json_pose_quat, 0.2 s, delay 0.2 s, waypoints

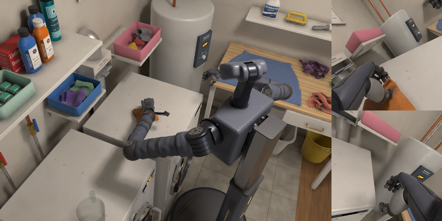R 459 -376 986, 22 11 -97, 97 -15 21, 42, tips 15 19 124, 21 75 125, 4 75 125, -13 76 122, -27 78 109. L 602 -12 894, 35 -36 -87, -67 55 -50, 24, tips 15 -28 124, 21 -66 125, 4 -66 125, -13 -65 121, -28 -67 109. Base. Camera -346 933 2224, 46 -53 -71, -71 -70 6
{"right": {"position": [0.459, -0.376, 0.986], "rotation": [0.032, 0.750, 0.649, 0.122], "gripper": 0.042, "thumb": [0.015, 0.019, 0.124], "index": [0.021, 0.075, 0.125], "middle": [0.004, 0.075, 0.125], "ring": [-0.013, 0.076, 0.122], "little": [-0.027, 0.078, 0.109]}, "left": {"position": [0.602, -0.012, 0.894], "rotation": [0.085, -0.407, 0.876, -0.244], "gripper": 0.024, "thumb": [0.015, -0.028, 0.124], "index": [0.021, -0.066, 0.125], "middle": [0.004, -0.066, 0.125], "ring": [-0.013, -0.065, 0.121], "little": [-0.028, -0.067, 0.109]}, "base": [0.000, 0.000, 0.000]}

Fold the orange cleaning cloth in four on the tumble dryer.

{"right": {"thumb": [0.015, 0.018, 0.124], "middle": [0.004, 0.076, 0.125]}, "left": {"position": [0.603, -0.010, 0.920], "gripper": 0.047, "thumb": [0.015, -0.013, 0.125], "index": [0.021, -0.080, 0.125], "middle": [0.004, -0.081, 0.125], "ring": [-0.013, -0.081, 0.121], "little": [-0.027, -0.081, 0.109]}}
